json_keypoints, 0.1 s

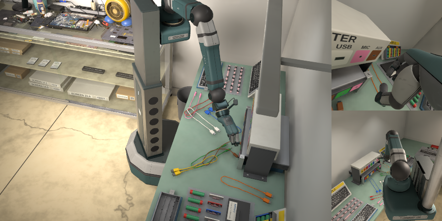R 112 -706 143, 12 -25 -96, -10 -97 23, 12, tips 18 28 106, 17 66 108, 6 43 74. Base. Camera -495 -1496 1255, 24 68 -69, 95 -33 0
{"arm": {"points": [97.8, -676.3, 259.0, 113.5, -690.4, 139.8, 110.3, -721.1, 147.2], "thumb": [17.6, 27.8, 106.3], "index": [17.4, 65.8, 107.6], "middle": [6.4, 43.1, 73.7]}, "base": [0.0, 0.0, 0.000]}

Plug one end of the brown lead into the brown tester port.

{"arm": {"points": [112.1, -668.6, 258.8, 104.0, -680.7, 138.7, 108.1, -711.4, 145.7], "thumb": [17.6, 27.5, 106.3], "index": [17.1, 65.5, 107.6], "middle": [6.3, 43.2, 73.3]}}
